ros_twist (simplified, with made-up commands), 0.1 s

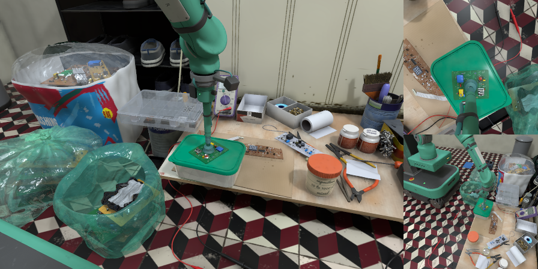R 688 -140 169, 0 -1 -100, -96 29 0, 40. Camera 142 -387 621, 75 37 -55, 41 -91 -5

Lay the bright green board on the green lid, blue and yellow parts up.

twist: {linear: {x: -0.003, y: -0.059, z: 0.149}, angular: {x: 0.00, y: 0.00, z: 0.00}}
gripper: {position: 0.040}
